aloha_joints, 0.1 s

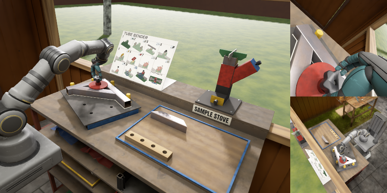R joints 7 46 21 55 15 72 -77, 579 121 127, -1 -11 -99, 16 98 -11, 52, tips 13 7 105, 18 72 106, 3 71 106. Torso joints 458. Base. Camera -134 -716 604, 72 50 -48, 59 -81 4
[0.124, 0.797, 0.373, 0.965, 0.259, 1.263, -1.350, 0.64, 0.013, 0.007, 0.105, 0.018, 0.072, 0.106, 0.003, 0.071, 0.106, 0.458, 0.000, 0.000, 0.000]

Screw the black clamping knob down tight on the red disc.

[0.092, 0.945, 0.405, 0.720, 0.214, 1.484, -1.522, 0.50, 0.013, 0.015, 0.105, 0.018, 0.064, 0.106, 0.003, 0.066, 0.106, 0.458, 0.000, 0.000, 0.000]
